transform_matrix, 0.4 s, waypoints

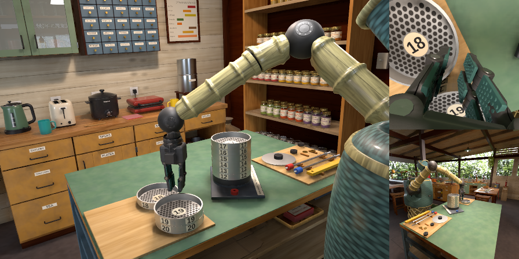R 688 185 76, 0 0 -100, -71 -71 0, 24. Camera -139 583 529, 83 -49 -27, -52 -85 -6
matrix: 0.708 -0.706 -0.003 0.688 -0.706 -0.708 0.000 0.185 -0.002 0.002 -1.000 0.076; gripper: 0.024

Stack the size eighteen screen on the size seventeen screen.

matrix: 0.708 -0.706 0.000 0.688 -0.706 -0.708 0.003 0.185 -0.002 -0.002 -1.000 0.040
